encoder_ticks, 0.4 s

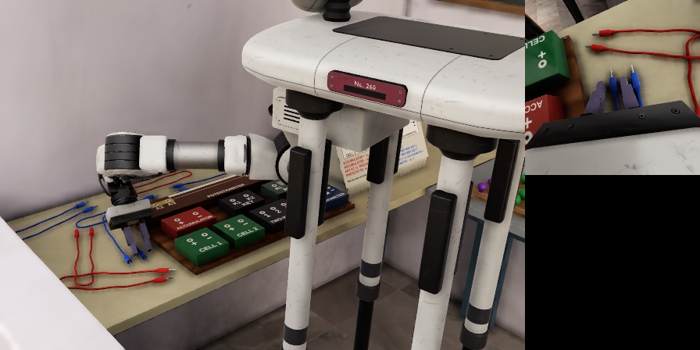R joints -44 93 121 86 70 105 164, 630 114 822, -69 26 -67, 37 93 -1, 27. Torso joints 671. Base. Camera -440 1020 1676, 55 -72 -42, -79 -61 3
1549,3104,3421,3025,2845,3248,3916,27,671,0,0,2048

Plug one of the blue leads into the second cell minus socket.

1551,3093,3428,3017,2854,3241,3919,27,670,0,0,2048
